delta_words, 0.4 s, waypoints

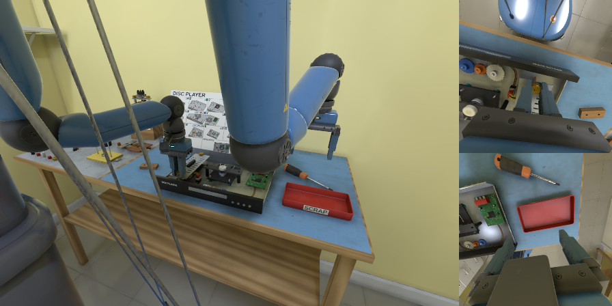R 240 256 557, 0 100 0, 93 0 -36, 94. L -173 374 633, 0 100 0, -96 0 29, 18. Base. Camera 436, 0 43 90, 100 -1 0

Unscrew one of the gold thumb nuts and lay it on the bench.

R right 0 L away 1 ccw 52 close 18 B500500500
